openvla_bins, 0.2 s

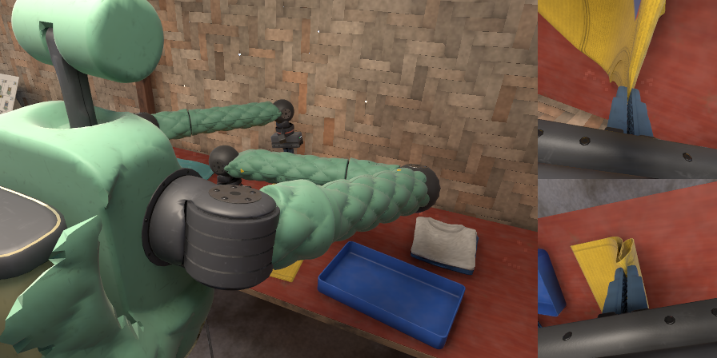R -87 135 1203, 17 89 42, -90 -3 43, 3. L 85 -62 1551, 17 89 41, -90 -2 43, 4. Base. Camera 1644, 0 -87 -49

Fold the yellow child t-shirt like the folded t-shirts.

118 135 137 125 131 122 0 117 134 137 125 131 122 3 128 128 128
